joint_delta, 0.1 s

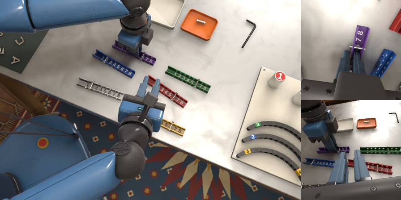R joints -3 -9 94 62 -48 107, 491 -44 98, 60 69 -41, 76 -66 -1, 17. L joints -14 18 70 0 -89 -38, 516 103 14, 0 0 -100, -79 -61 0, 10. Torso joints 767. Camera 346 -296 792, 17 29 -94, 90 -44 3

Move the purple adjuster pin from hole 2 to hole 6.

L500499514500488500501
